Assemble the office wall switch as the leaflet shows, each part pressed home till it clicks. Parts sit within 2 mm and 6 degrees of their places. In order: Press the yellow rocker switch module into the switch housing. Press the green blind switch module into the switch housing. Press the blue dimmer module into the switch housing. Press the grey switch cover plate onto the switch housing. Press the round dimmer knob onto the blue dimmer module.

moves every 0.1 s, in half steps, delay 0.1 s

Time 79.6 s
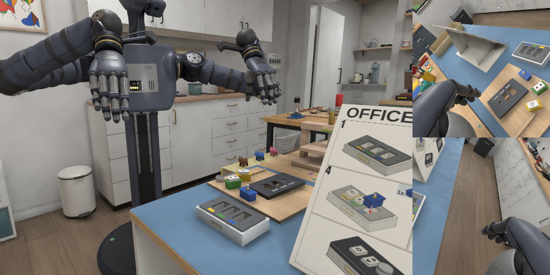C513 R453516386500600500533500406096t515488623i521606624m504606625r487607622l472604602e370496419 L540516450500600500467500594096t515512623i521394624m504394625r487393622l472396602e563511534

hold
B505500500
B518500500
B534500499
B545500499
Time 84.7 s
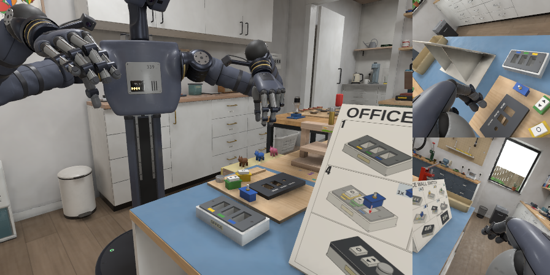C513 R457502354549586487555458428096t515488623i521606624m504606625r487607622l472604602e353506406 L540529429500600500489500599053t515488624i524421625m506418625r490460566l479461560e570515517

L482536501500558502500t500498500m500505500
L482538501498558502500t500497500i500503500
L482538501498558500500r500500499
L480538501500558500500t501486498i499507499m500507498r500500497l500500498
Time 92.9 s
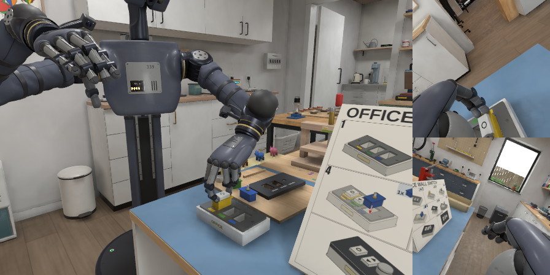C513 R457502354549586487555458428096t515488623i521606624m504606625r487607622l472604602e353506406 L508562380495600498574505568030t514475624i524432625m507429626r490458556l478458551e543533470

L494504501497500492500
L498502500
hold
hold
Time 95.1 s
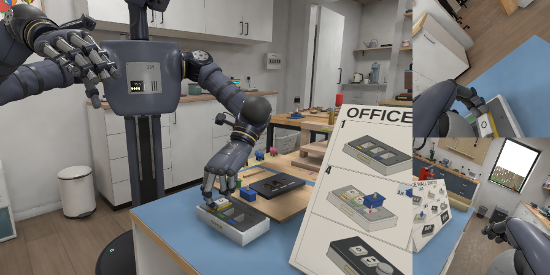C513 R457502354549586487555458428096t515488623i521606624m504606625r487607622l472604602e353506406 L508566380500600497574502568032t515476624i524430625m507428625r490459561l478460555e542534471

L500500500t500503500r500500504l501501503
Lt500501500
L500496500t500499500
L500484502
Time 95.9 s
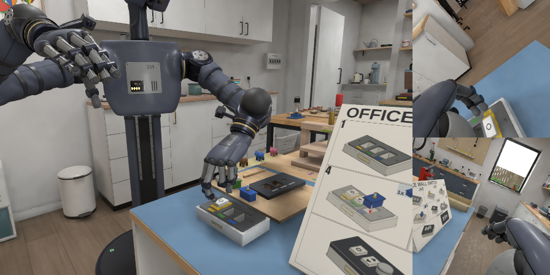C513 R457502354549586487555458428096t515488623i521606624m504606625r487607622l472604602e353506406 L508561381500600497574502567040t515481625i524426625m507426626r490460566l479461560e544533472

L528472587502526500500
L532490598504530499500
L530500601504530499500
L526510589504528499500
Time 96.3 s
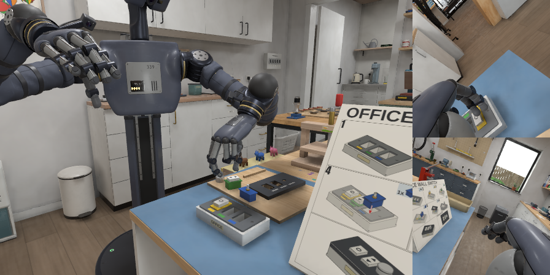C513 R457502354549586487555458428096t515488623i521606624m504606625r487607622l472604602e353506406 L513553398500600498584501555041t515481625i524426625m507426626r490460566l479461560e553531482

L522518574504524499500
L514526550504518501500
L509530531502512502500
L504526514502506500500
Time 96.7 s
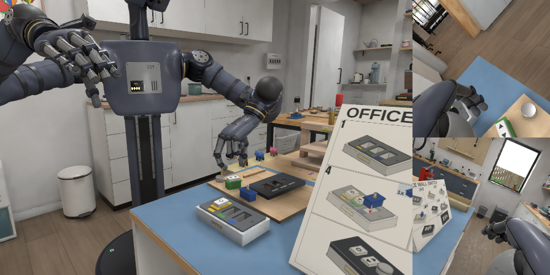C513 R457502354549586487555458428096t515488623i521606624m504606625r487607622l472604602e353506406 L518556414500600499592500540041t515481625i524426625m507426626r490460566l479461560e558531494

L503518504
L500510500
hold
hold
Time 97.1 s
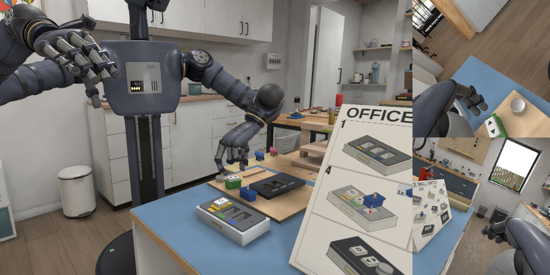C513 R457502354549586487555458428096t515488623i521606624m504606625r487607622l472604602e353506406 L518560416500600500593500537041t515481625i524426625m507426626r490460566l479461560e558532496

L500512500500502500500
L498522500
L498524500
L498518500
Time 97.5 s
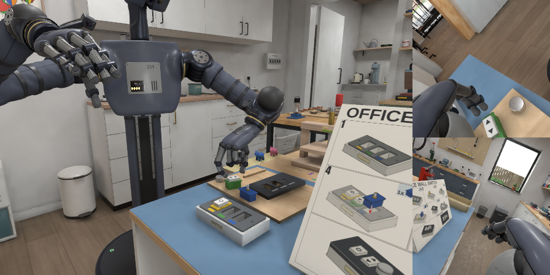C513 R457502354549586487555458428096t515488623i521606624m504606625r487607622l472604602e353506406 L518562416500600500593500536041t515481625i524426625m507426626r490460566l479461560e557533496

L500514500
L500510500
hold
hold
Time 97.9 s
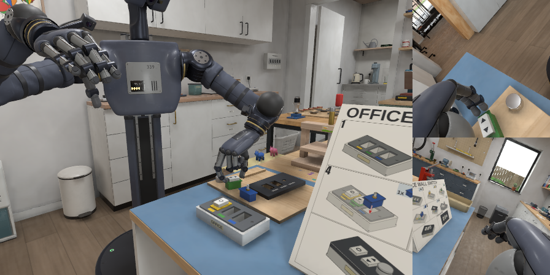C513 R457502354549586487555458428096t515488623i521606624m504606625r487607622l472604602e353506406 L518566416500600500593500536041t515481625i524426625m507426626r490460566l479461560e557534497

Lt500494500i500504500m500505500
Li500505500m500506500
Lt500494500i500505500m500506500
Lt500494500i500505500m500506500
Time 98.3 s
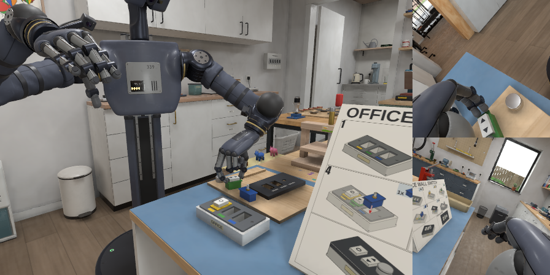C513 R457502354549586487555458428096t515488623i521606624m504606625r487607622l472604602e353506406 L518566416500600500593500536034t515478625i524429625m507429626r490460566l479461560e557534497

Lt500499499i500505500m500501499
Li500505500
Lt500492498i499502499m499504498l500500499
Lt501486498i499503499m499506499r500500498l500500498
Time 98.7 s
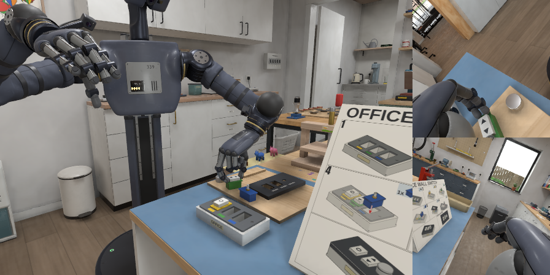C513 R457502354549586487555458428096t515488623i521606624m504606625r487607622l472604602e353506406 L518566416500600500593500536031t515478625i524433626m507430626r490460566l479461560e557534497

Lt502481496i499505498m499509498r500500497l501500497
Li499507498m500510497
Li499508498r500500497l501499497
Lt501483496r500500497
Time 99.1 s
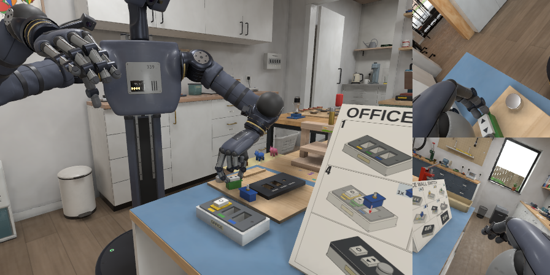C513 R457502354549586487555458428096t515488623i521606624m504606625r487607622l472604602e353506406 L518566416500600500593500536030t515476625i524432625m506430626r490460563l479461557e557534497

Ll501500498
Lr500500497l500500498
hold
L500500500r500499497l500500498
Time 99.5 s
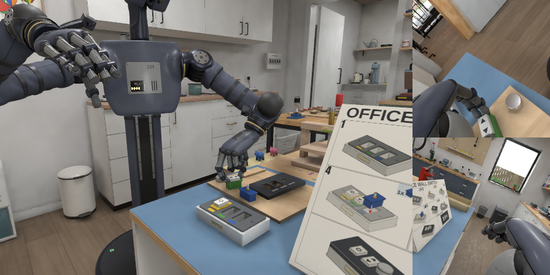C513 R457502354549586487555458428096t515488623i521606624m504606625r487607622l472604602e353506406 L518566416500600500593500536030t514476625i524432625m506430626r490460561l479461555e557534497

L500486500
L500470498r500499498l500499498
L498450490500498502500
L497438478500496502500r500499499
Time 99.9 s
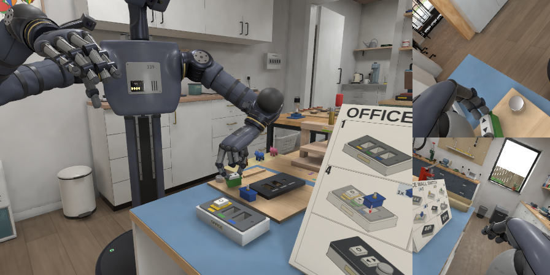C513 R457502354549586487555458428096t515488623i521606624m504606625r487607622l472604602e353506406 L518562416500600500593500536015t515467623i523436624m506436624r490459557l478460552e557533496

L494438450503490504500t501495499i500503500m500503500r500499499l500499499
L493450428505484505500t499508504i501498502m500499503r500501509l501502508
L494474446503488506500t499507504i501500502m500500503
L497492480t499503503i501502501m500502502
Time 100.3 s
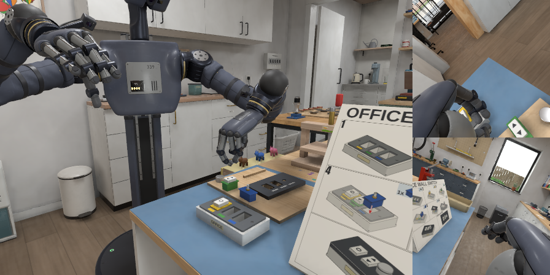C513 R457502354549586487555458428096t515488623i521606624m504606625r487607622l472604602e353506406 L517550405497600502590502544009t516463623i523439625m506439625r490459561l479461555e555529485

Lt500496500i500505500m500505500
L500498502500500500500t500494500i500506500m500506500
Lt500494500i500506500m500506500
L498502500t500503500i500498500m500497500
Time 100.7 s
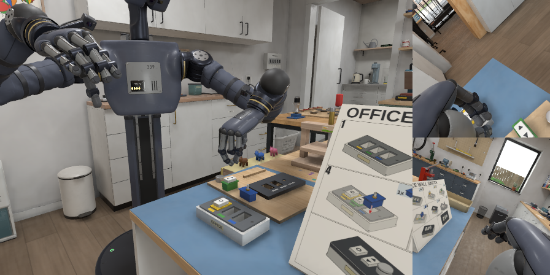C513 R457502354549586487555458428096t515488623i521606624m504606625r487607622l472604602e353506406 L517550404496600502589503545002t515461625i524444626m506445626r490460566l479462559e555529483

L500504510t500514500i500487500m500486500
L500506524t500521500i500482500m500479500
L497512535498494500500i500484500
L496518539498486498500
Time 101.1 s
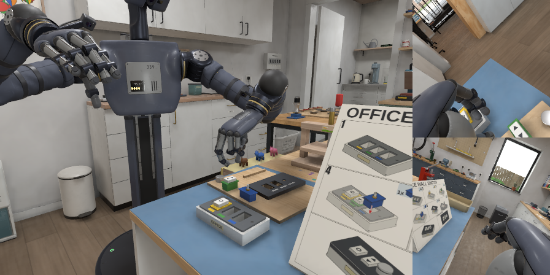C513 R457502354549586487555458428096t515488623i521606624m504606625r487607622l472604602e353506406 L516551407496600502589503545030t515475625i524431626m506429626r490460566l479462559e555529485

L497524535497482496500
L498528529495482497500
L499530518498484498500
L497526509498488498500
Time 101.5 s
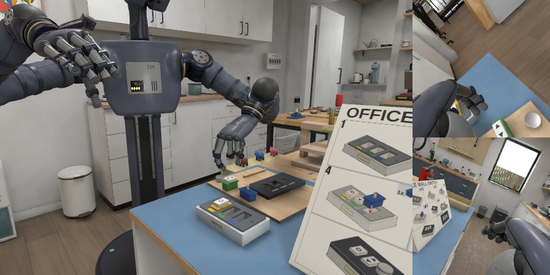C513 R457502354549586487555458428096t515488623i521606624m504606625r487607622l472604602e353506406 L516556414498600499583502556041t515481625i524425626m506425626r490460566l479462559e558532496

L498520502
L500516500500498500500
L500508500
hold
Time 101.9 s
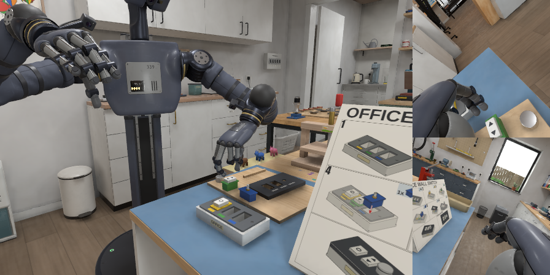C513 R457502354549586487555458428096t515488623i521606624m504606625r487607622l472604602e353506406 L516560414498600499580502559041t515481625i524425626m506425626r490460566l479462559e558534500

hold
L500512500
L500522500
L500524500
L500520500
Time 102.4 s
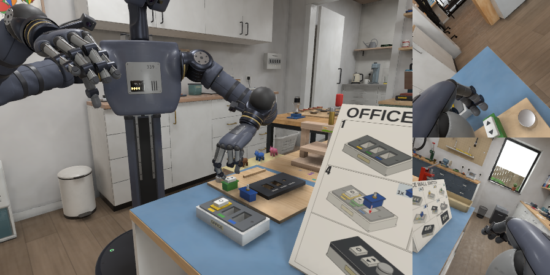C513 R457502354549586487555458428096t515488623i521606624m504606625r487607622l472604602e353506406 L516563414498600499581502559041t515481625i524425626m506425626r490460566l479462559e557535500

L500514500
L500510500
hold
hold
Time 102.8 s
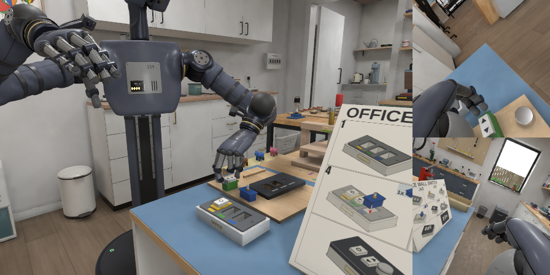C513 R457502354549586487555458428096t515488623i521606624m504606625r487607622l472604602e353506406 L516566414498600499581502559041t515481625i524425626m506425626r490460566l479462559e557536501

Lt500498500i500505500m500505500
Li500506500m500506500
Li500506500m500506500
Li500507500m500506500
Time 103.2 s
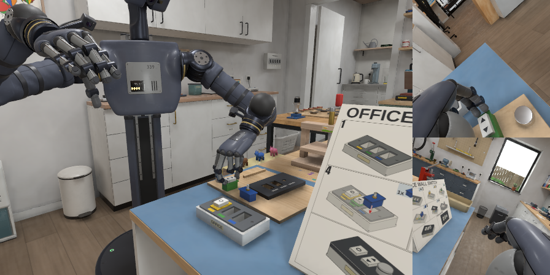C513 R457502354549586487555458428096t515488623i521606624m504606625r487607622l472604602e353506406 L516566414498600499581502559037t515480625i524429626m506428626r490460566l479462559e556536501

Li500507500m500506500
Li500507499m500502499
Lt500498500i500502500m500502499
Lt500491499i499503499m500504499
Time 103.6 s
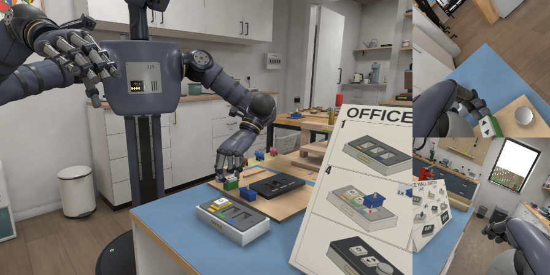C513 R457502354549586487555458428096t515488623i521606624m504606625r487607622l472604602e353506406 L516566414498600499581502559031t515481625i524436626m506433626r490460566l479462559e557536501

Lt501485497i499506498m500507498r500500497l500499498
Lt502482496i498508497m500509497l501500497
Lr500500497l501500497
Lr500500497l501500497
